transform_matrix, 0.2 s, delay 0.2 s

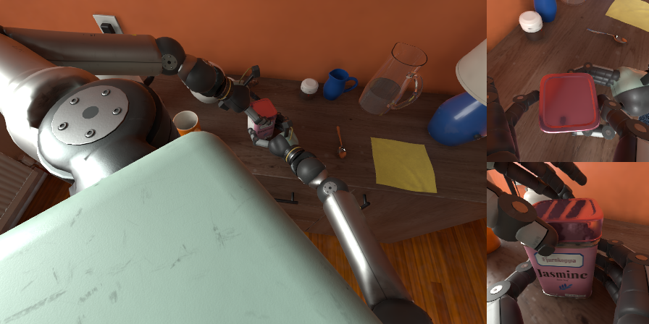R 447 409 47, 11 97 -22, 99 -11 0, 70, tips 0 -47 145, 23 41 146, 0 40 147, -23 40 146. L 444 426 113, 66 -25 -71, -36 -93 -1, 76, tips 0 48 145, 23 -97 134, 0 -45 147, -23 -97 134. Camera 116 80 634, 29 39 -88, 80 -60 0
right matrix: 0.023 0.994 0.107 0.447 0.217 -0.110 0.970 0.409 0.976 0.001 -0.218 0.047; gripper: 0.070; thumb: 0.000 -0.047 0.145; index: 0.023 0.041 0.146; middle: 0.000 0.040 0.147; ring: -0.023 0.040 0.146
left matrix: 0.660 -0.359 0.660 0.444 -0.259 -0.933 -0.249 0.426 0.705 -0.007 -0.709 0.113; gripper: 0.076; thumb: 0.000 0.048 0.145; index: 0.023 -0.097 0.134; middle: 0.000 -0.045 0.147; ring: -0.023 -0.097 0.134

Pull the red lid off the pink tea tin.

right matrix: 0.023 0.994 0.106 0.446 0.218 -0.108 0.970 0.408 0.976 0.001 -0.219 0.045; gripper: 0.054; thumb: 0.000 -0.016 0.139; index: 0.023 0.023 0.144; middle: 0.000 0.021 0.144; ring: -0.023 0.021 0.143
left matrix: 0.660 -0.361 0.659 0.444 -0.260 -0.933 -0.250 0.425 0.705 -0.007 -0.709 0.122; gripper: 0.061; thumb: 0.000 0.015 0.139; index: 0.023 -0.090 0.139; middle: 0.000 0.001 0.134; ring: -0.023 -0.090 0.139
